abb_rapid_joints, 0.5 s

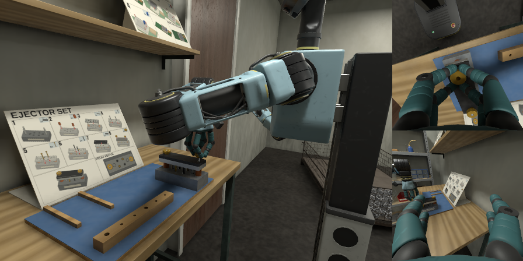R joints 11 30 33 100 -71 92 -147, 473 -320 1157, 46 89 -7, 89 -46 2, 112, tips 19 -66 131, 19 66 131, -19 66 131, -19 -66 131. L joints 64 43 -71 131 -104 102 155, 339 111 994, 0 0 -100, 30 95 0, 1, tips 19 9 130, 19 -8 130, -19 -7 130, -19 9 130. Torso joints 756. Base. Camera 5 774 1226, 46 -87 -20, -88 -47 4
T_ROB_R: MoveAbsJ [11.0,29.9,32.5,100.1,-71.5,91.7,-147.0], vmax, fine, tool0;
T_ROB_R: g_MoveTo 111.7;
T_ROB_R: Set_thumb [18.6,-65.8,131.2];
T_ROB_R: Set_index [18.6,65.7,131.2];
T_ROB_R: Set_middle [-18.6,65.7,131.2];
T_ROB_R: Set_ring [-18.6,-65.7,131.2];
T_ROB_L: MoveAbsJ [63.7,43.3,-70.7,130.6,-104.4,102.4,155.1], vmax, fine, tool0;
T_ROB_L: g_MoveTo 1.5;
T_ROB_L: Set_thumb [19.4,9.2,129.7];
T_ROB_L: Set_index [18.6,-8.4,130.2];
T_ROB_L: Set_middle [-18.6,-7.5,129.8];
T_ROB_L: Set_ring [-18.6,9.1,129.8];
Set_torso [755.5];
Set_base [0.0,0.0,0.0];

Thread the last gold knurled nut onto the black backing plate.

T_ROB_L: MoveAbsJ [62.7,43.4,-71.0,130.4,-105.5,102.1,159.2], vmax, fine, tool0;
T_ROB_L: g_MoveTo 0.0;
T_ROB_L: Set_thumb [18.8,4.9,128.1];
T_ROB_L: Set_index [18.6,-2.0,127.7];
T_ROB_L: Set_middle [-18.6,-0.4,126.7];
T_ROB_L: Set_ring [-18.6,3.0,127.3];
Set_base [-0.1,0.2,0.0];
